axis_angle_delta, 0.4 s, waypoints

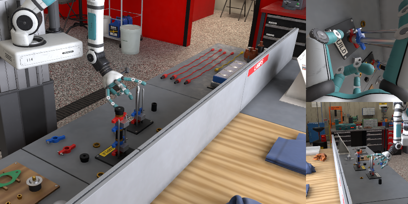R 392 292 939, 70 19 -69, 46 -86 23, 140, tips 0 -60 146, 108 -35 132, 67 92 131, -35 48 147, 20 7 93. Camera 1576 -612 1670, -66 60 -44, 65 75 5

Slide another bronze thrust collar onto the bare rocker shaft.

position: 0.1 0.1 0.3; rotation: -0.03 0.97 -0.25 0.2; gripper: 13.7; thumb: 0.0 -0.1 0.0; index: 0.2 0.0 -0.2; middle: -0.7 -1.0 0.7; ring: 0.1 -0.1 0.0; little: -0.5 -0.2 1.3
